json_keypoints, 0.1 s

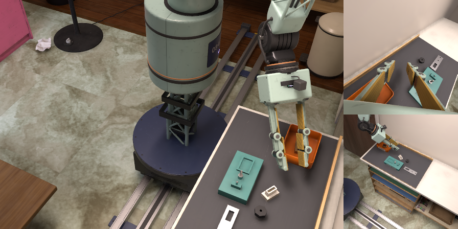R 541 -444 108, 42 -54 -73, -78 -62 2, 46. Base. Camera 546 -1182 976, -31 62 -72, 90 44 -1
{"arm": {"points": [491.2, -379.1, 195.9, 566.9, -423.2, 107.5, 515.2, -464.5, 108.6]}, "base": [0.0, 0.0, 0.000]}

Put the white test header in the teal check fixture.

{"arm": {"points": [470.6, -415.1, 192.7, 553.3, -447.8, 105.5, 507.8, -495.9, 105.6]}, "base": [0.0, 0.1, 0.000]}
